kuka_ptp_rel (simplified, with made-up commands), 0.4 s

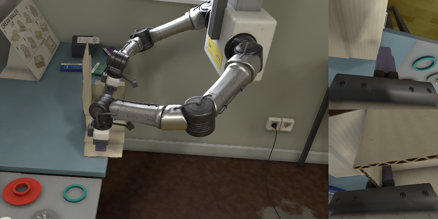R joints 59 16 -71 93 46 -96 73, 544 -23 32, 25 -3 -97, 11 99 0, 3. L joints 75 51 -86 81 81 -80 24, 593 368 53, 4 0 -100, 12 99 1, 0. Torso joints 265. Base. Camera 642 1431 965, -20 -80 -57, -98 18 10

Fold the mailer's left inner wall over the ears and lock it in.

R: GRIP(4.2)
L: PTP_REL {A1 -0.91, A2 -0.66, A3 -0.13, A4 -2.94, A5 0.72, A6 -0.16, A7 -2.46}
L: GRIP(3.4)
